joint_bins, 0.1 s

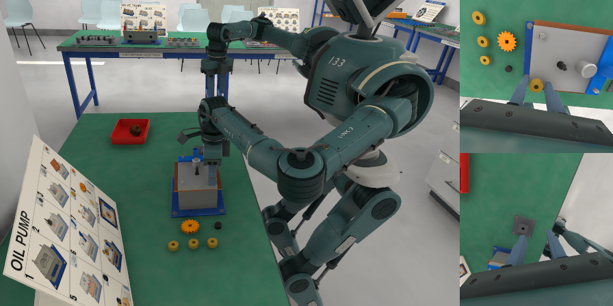R joints 100 65 -92 117 -83 95 -67, 396 -279 223, 0 0 -100, -87 -49 0, 40. L joints 73 32 -79 101 76 -95 60, 448 110 114, 1 0 -100, -13 -99 0, 34. Torso joints 385. Base. Camera 526 830 638, -15 -84 -52, -99 14 4

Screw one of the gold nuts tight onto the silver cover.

128 128 128 128 128 128 128 93 125 128 133 128 126 126 169 79 128 128 128 128
